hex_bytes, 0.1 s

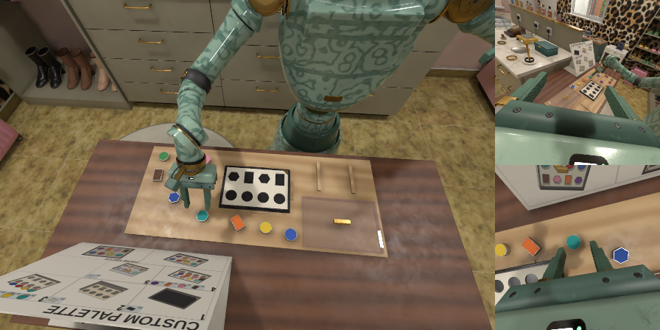R -150 621 243, -4 91 -42, -100 0 9, 47. L 461 287 342, -86 22 -47, -48 2 88, 110. Base. Camera 1484, -2 86 50, 100 2 0

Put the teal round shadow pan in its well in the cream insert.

8187EC83A800800800938800800800800800800000800800800
